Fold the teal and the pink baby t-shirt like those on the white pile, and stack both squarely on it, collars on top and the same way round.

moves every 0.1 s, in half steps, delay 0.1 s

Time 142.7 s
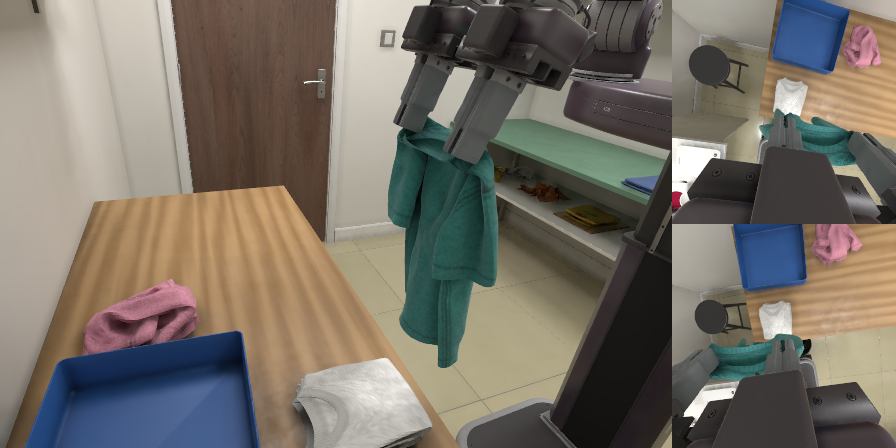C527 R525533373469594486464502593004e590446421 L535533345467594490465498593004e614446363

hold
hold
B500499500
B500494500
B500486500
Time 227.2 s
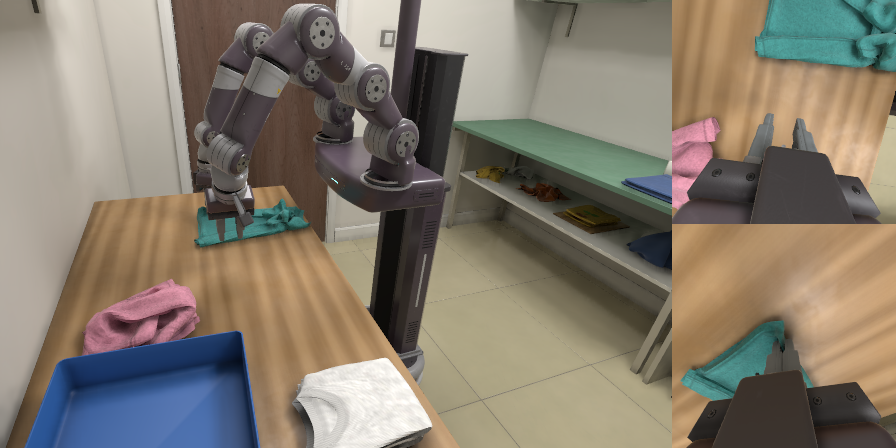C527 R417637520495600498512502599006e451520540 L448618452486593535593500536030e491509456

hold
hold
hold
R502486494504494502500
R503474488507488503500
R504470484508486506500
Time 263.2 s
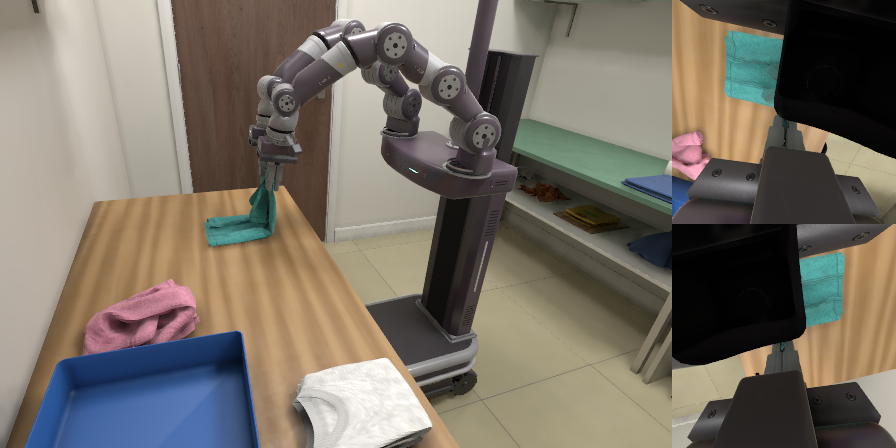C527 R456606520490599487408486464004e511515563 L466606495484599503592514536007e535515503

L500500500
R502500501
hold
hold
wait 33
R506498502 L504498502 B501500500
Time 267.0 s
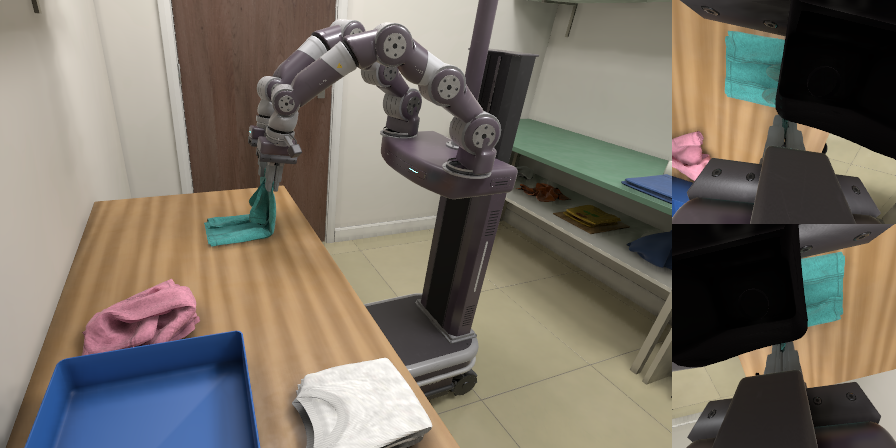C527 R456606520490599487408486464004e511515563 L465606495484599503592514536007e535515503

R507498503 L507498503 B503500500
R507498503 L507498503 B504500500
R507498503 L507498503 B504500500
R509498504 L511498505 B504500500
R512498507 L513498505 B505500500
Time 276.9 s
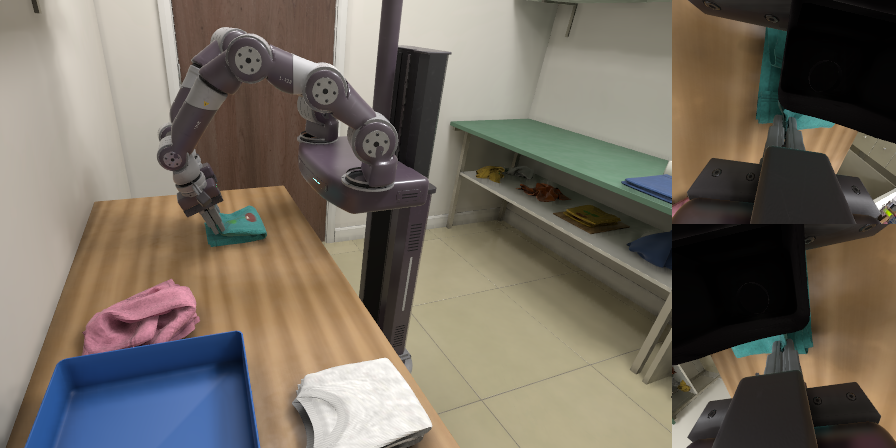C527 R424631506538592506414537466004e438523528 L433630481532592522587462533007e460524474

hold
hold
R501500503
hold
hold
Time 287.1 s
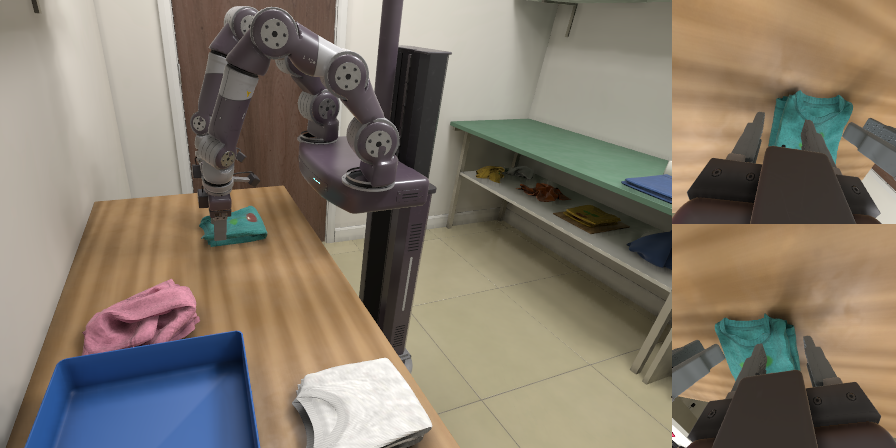C527 R421630511507597475465526590053e444511540 L434630477487597523465474590051e472512470

R504524502 L500524504
R503518499 L501520503
R503516499 L501516503
R503514499 L502514501
R503510499499500502492 L502510501500500500493
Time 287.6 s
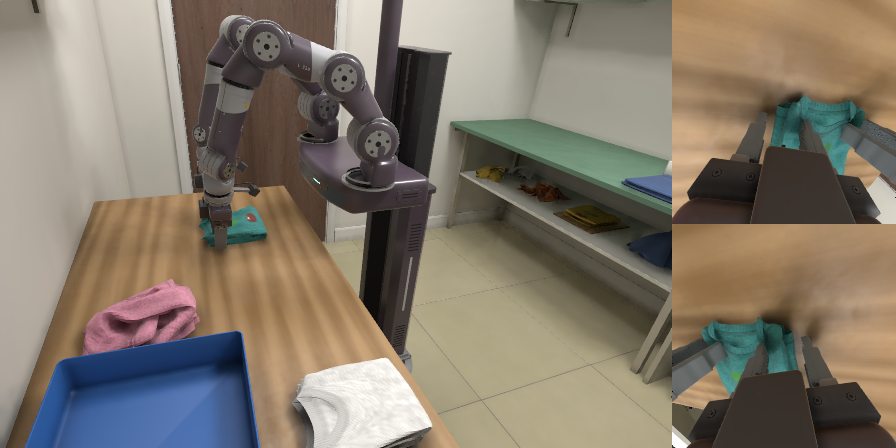C527 R422637510507597475465525590048e441517538 L433637478488597523465474590048e468517471

R503504499 L501506503
R501502498498500499495 L500504506500500500495
R502502496 L499504508
R502502494500500500494 L497502507502502501494
R503502493 L496502509
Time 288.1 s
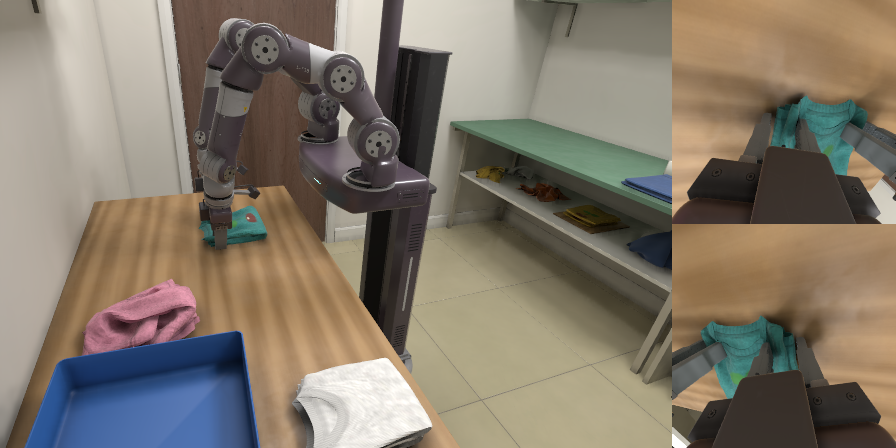C527 R422638510507597475465526590036e441518537 L433638479488597522465475590037e467519471

R503500493499500502493 L496502509501500503492
R504500491 L498502510
R504498495500500500496 L499500508500500500496
R503500497 L497500507
R502500496500500500495 L498500506500500500494
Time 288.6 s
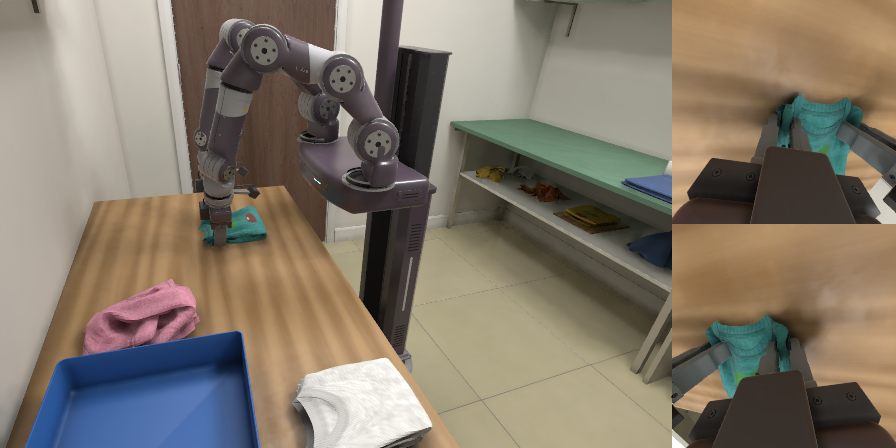C527 R423638508506597475464525590019e441518536 L432638481488597523466474590019e467519472

R504500495 L500500506
R504500495
hold
hold
hold
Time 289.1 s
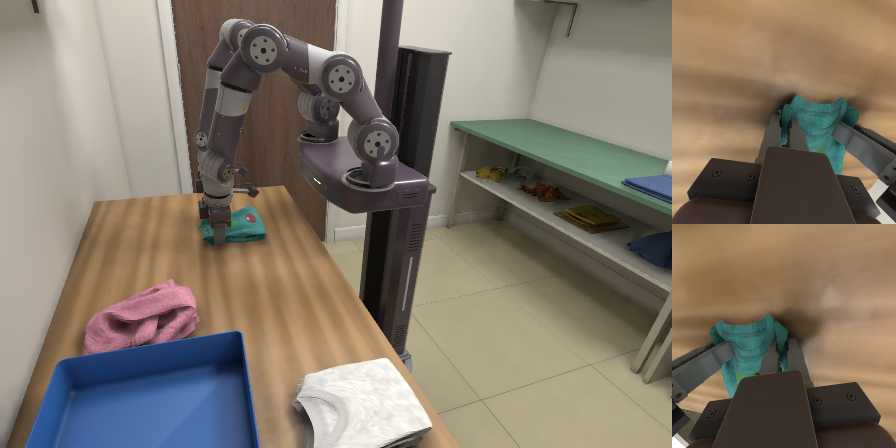C527 R423638507506597475464525590015e442518535 L432638482488597523466474590014e467519473

L501502503500500500503
hold
L502500501500500500497
L502500501
hold
R503500499500500500493 L502502501500500500493
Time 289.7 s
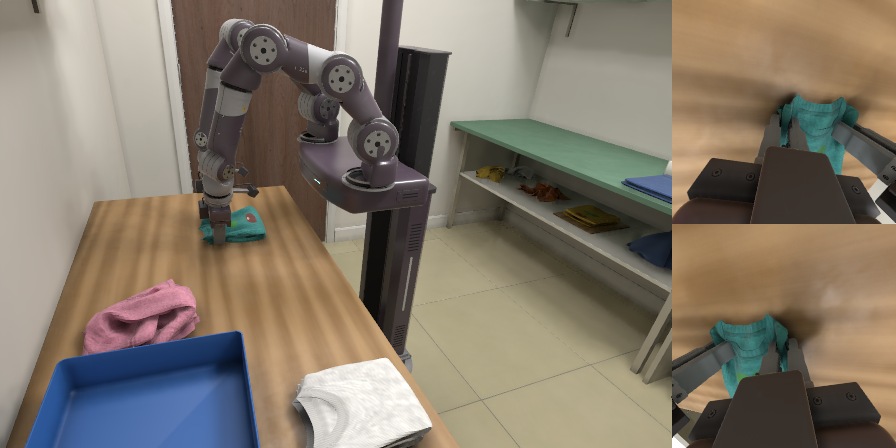C527 R423638507506597475464526590015e442518535 L432638482488596523466474590014e467519473

R503500499500500500493 L501500503500500500493
R502500496500500500493 L501502503
hold
hold
hold
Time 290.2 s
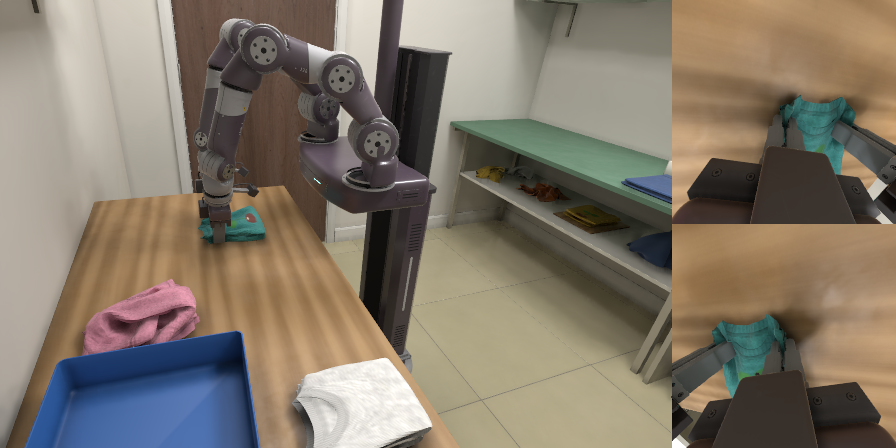C527 R423638506506597475464526590008e442518535 L432638482487596523466474590007e467519473

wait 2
R504488502499502502500 L504490502499500502500
R506476502 L504476502
R507468503499500502500 L508468501498498504500
R509464504498500504500 L512464503
R513464505498500504500 L514462504498500504500
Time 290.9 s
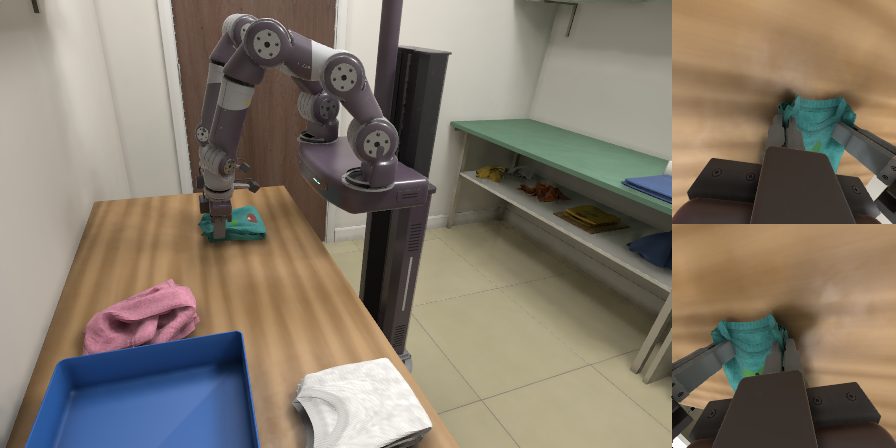C527 R424634507505597474465526590007e444514537 L432634482486596523466474590007e470515474

R515462506 L514462504
R518458508498500504500 L517458507498500504500
R524456510498500506500 L522456509498498506500
R530454510498500506500 L532454511498498506500
R534452512498500506500 L536452513498500504500
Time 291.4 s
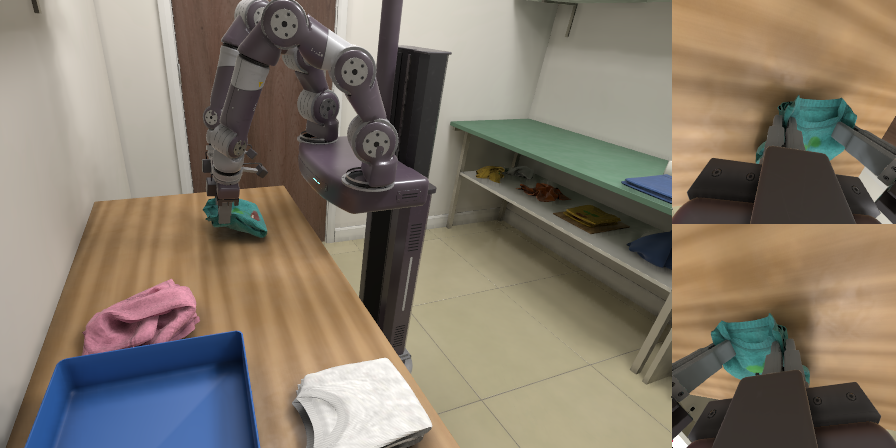C527 R428623509501596473464526590007e453505541 L437623484482596521466474590007e479506476

R533454514498502504500 L532452511498500504500
R530456512498502504500 L528456510498500506500
R525460508498500504500 L524460510
R521464507498500504500 L520462508498500504500
R518466508498500504500 L518464508498500504500
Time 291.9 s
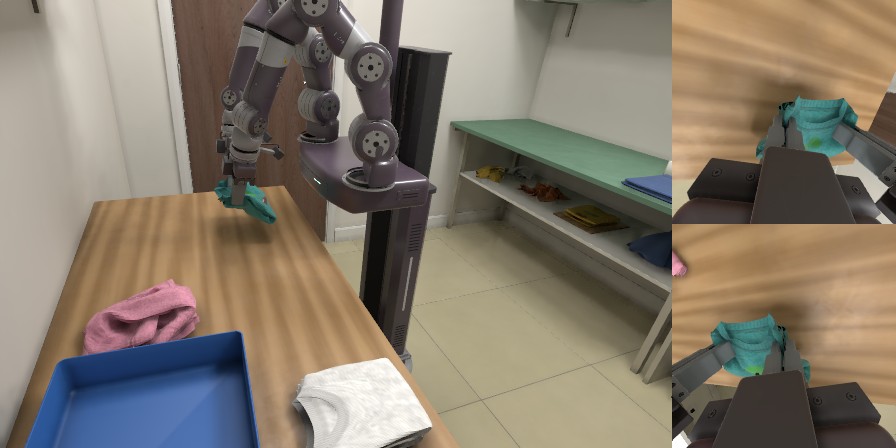C527 R436611512496596471463526589007e465495548 L445611487477596519467474591007e492496479

R517466507498500504500 L517466507498500504500
R515466506498500504500 L515468506498500504500
R515470506498500504500 L513470505500498504500
R513472505498500504500 L511472505500498504500
R509476504 L510474502498500504500
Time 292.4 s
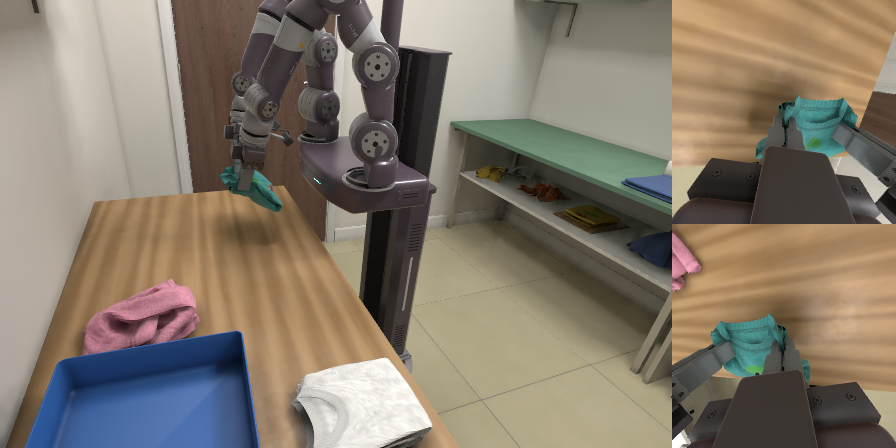C527 R440602513492595469463526589007e475489555 L449602489473595517467474591007e503490480

R504486502499500502500 L506484500
R502494501
R500498500
hold
hold
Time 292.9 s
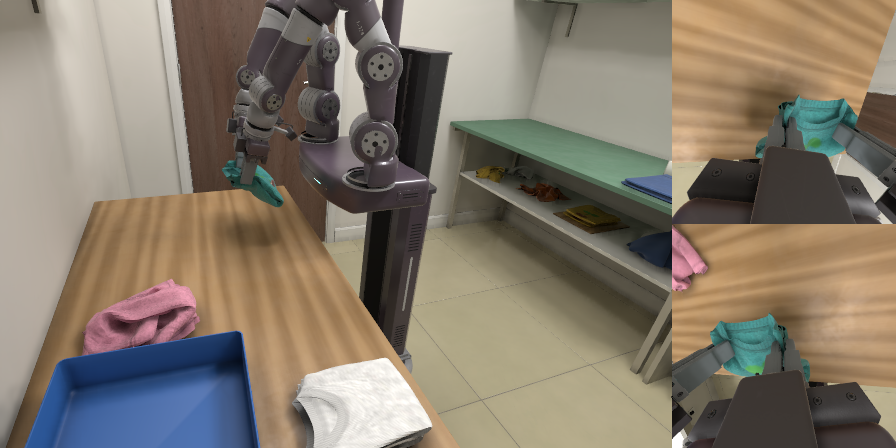C527 R441599514490594468462526589007e478488557 L450599489472594517468474591007e507488480

hold
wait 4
B499500500
B494503500
B486507500
B478511500
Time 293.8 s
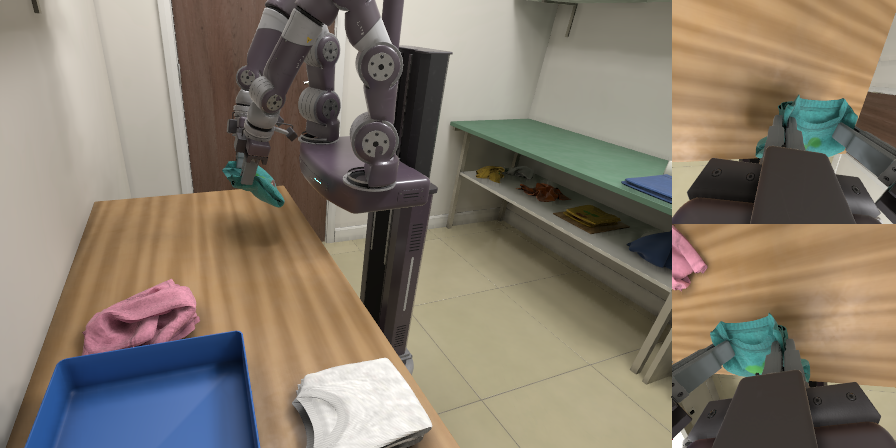C527 R442599514491594468462526589007e479488557 L451599489472595517468474591007e508488480

B469515500
B462519500
B455523500
B450525500
B445527499
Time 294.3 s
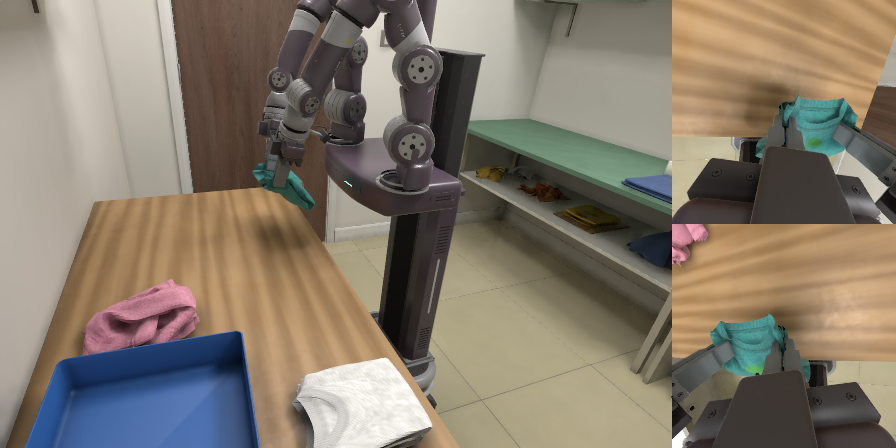C527 R465599512490594468462526589007e499488555 L474599487472594517468474591007e528488479

L502498501 B442529499
B440530500
B439530500
B440530500
B442529500
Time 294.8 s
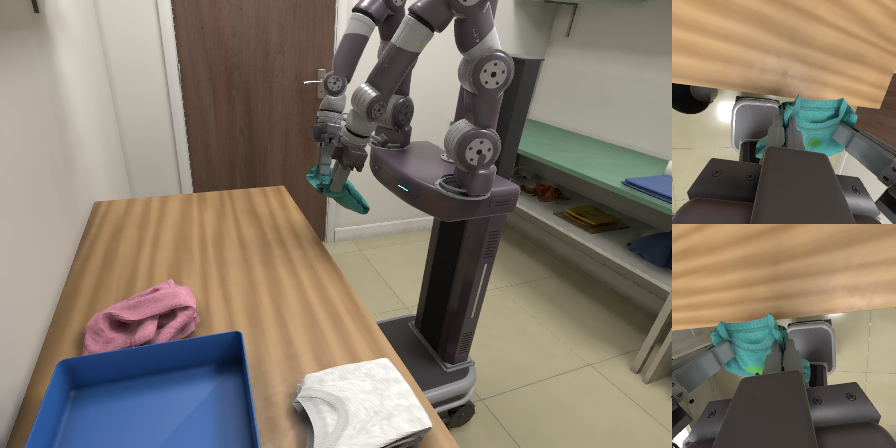C527 R502599509490594468463526589007e535488552 L510599484472594517468474591007e564488476

B444528500
B448526500
B454523500
B460519500
B467516500
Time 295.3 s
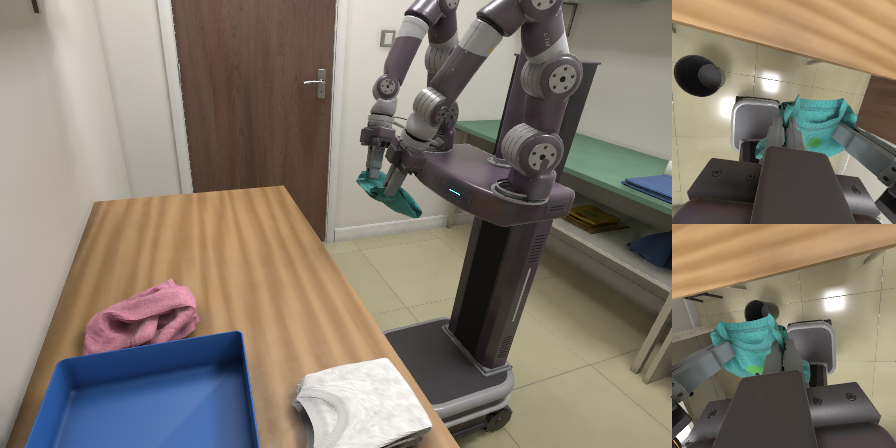C527 R534598506490594468462526589007e567488549 L542598481471594517468474591007e596488473

B476512500
B484508499
B492504500
B498504500
B501510500
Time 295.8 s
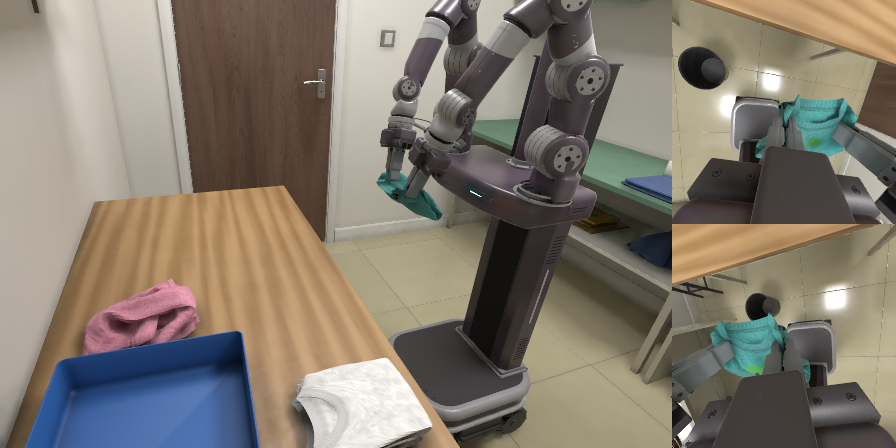C527 R544598505490594468462526589007e581488548 L553598480471594517468474591007e610488471

B501519500
B500529500
B500537500
R506498496502500501500 B500545500
B500552500
